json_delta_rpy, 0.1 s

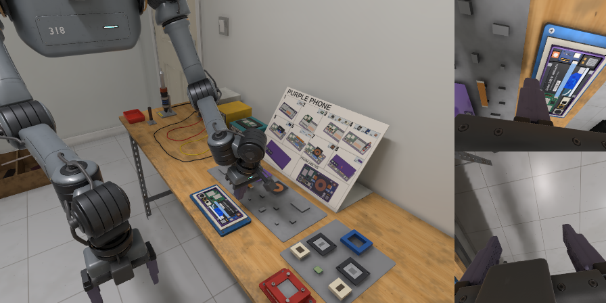R 598 -103 99, 0 0 -100, 0 -100 0, 94. L 438 270 56, -27 0 -96, 2 -100 0, 0. Base. Camera 973 -103 603, -73 45 -52, 53 85 -1

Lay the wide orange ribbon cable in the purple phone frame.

{"left": {"position": {"x": -13.8, "y": 13.2, "z": -0.9}, "rotation": {"roll": 0.3, "pitch": -2.0, "yaw": 0.6}, "grip": 0.29}}
